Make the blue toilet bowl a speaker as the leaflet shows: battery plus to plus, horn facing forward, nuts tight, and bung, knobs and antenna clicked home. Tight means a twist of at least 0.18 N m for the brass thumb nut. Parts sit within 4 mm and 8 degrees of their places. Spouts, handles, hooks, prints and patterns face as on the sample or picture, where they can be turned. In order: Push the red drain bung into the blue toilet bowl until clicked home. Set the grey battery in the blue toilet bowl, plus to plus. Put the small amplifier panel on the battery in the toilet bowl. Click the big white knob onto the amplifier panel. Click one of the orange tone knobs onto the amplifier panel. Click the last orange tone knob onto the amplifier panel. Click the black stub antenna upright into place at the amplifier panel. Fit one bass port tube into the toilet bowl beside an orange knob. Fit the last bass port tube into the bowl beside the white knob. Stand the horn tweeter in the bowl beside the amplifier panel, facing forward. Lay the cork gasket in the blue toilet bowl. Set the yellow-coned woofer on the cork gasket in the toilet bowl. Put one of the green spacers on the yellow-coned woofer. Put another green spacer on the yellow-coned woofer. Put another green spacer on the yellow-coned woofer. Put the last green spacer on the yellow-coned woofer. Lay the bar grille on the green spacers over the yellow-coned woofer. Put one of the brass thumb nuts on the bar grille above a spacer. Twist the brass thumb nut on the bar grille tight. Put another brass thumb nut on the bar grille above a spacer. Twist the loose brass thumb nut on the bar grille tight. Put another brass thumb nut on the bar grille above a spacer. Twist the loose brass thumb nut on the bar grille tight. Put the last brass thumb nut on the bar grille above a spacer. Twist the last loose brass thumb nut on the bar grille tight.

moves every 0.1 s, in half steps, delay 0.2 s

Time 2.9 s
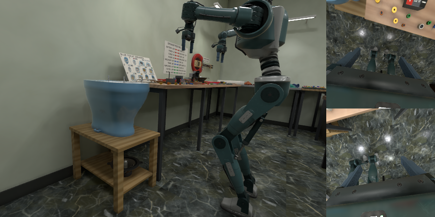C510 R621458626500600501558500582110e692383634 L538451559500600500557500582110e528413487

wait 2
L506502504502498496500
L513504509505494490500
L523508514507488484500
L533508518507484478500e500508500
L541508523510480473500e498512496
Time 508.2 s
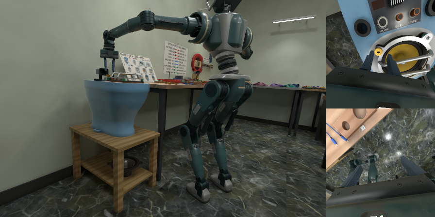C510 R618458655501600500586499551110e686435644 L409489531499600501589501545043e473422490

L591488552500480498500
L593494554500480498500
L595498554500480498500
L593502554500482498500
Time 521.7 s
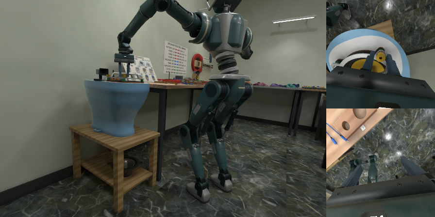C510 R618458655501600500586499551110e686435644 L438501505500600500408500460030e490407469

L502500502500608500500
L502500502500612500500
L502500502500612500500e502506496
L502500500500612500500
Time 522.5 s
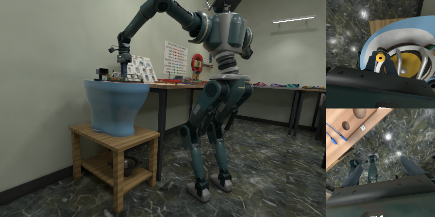C510 R618458655501600500586499551110e686435644 L437501505500600500458500591025e490408468

L504500500500612498500
L504500500500612498500
L504500498500612498500
L504500498500612498500
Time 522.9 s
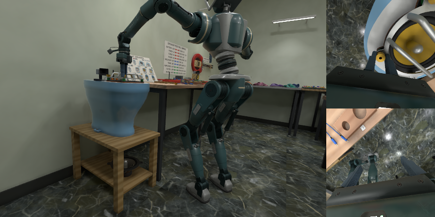C510 R618458655501600500586499551110e686435644 L437501505499600500539500592024e490409468

L502500498500612498500e502508496
L502500498500610498500
L502500498500610498500
L502500498500612498500
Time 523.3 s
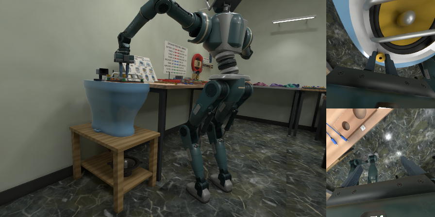C510 R618458655500600500586499551110e686435644 L437501506499600500594501534024e491410467

L502500498500612498500
L500500498500612500500e502510496
L500500498500612500500
L500500498500612500500
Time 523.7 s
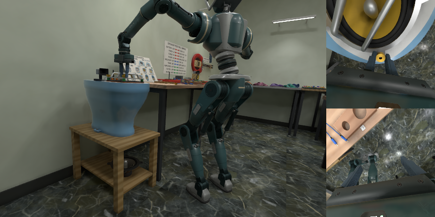C510 R618458655501600500586499551110e686435644 L438501506500600501588501453024e491411467

L500498498500612500500
L500498498500612500500
L498498498500612500500
L498498498500604500500e500510498
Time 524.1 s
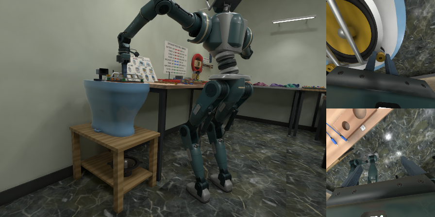C510 R618458655501600500586499551110e686435644 L438501505500600500525500403024e491411467

L498498500500564500500
L498498500500524500500
hold
hold
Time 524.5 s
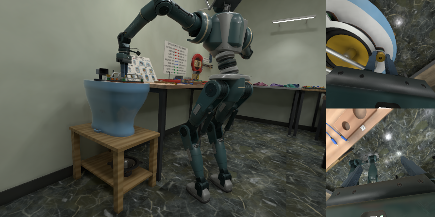C510 R618458655501600500586499551110e686435644 L438501505500600500476500403024e491412466

L498498500500454502510
L498498500500408502509
L500500500500388500500
L502502500500388500500
